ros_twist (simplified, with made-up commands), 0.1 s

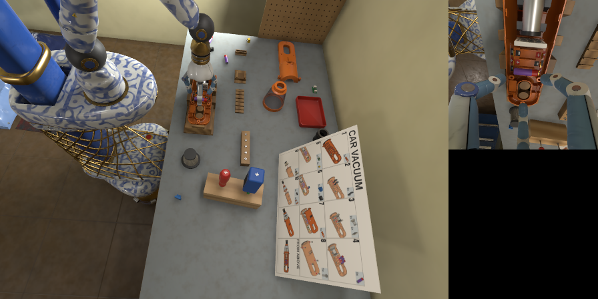R 411 -6 887, -2 -14 -99, 90 -43 4, 66, tips 0 -41 147, 35 21 147, -35 20 147. Base. Camera 471 -567 1582, 6 44 -90, 100 5 8

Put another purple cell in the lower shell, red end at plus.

twist: {linear: {x: -0.002, y: 0.185, z: 0.043}, angular: {x: 0.00, y: 0.17, z: 1.05}}
gripper: {position: 0.068}
thumb: {thumb_x: 0.000, thumb_y: 0.000, thumb_z: 0.000}
index: {index_x: 0.000, index_y: 0.000, index_z: 0.000}
middle: {middle_x: 0.000, middle_y: 0.000, middle_z: 0.000}
cmd_vel: {linear: {x: 0.000, y: 0.000}, angular: {z: 0.00}}
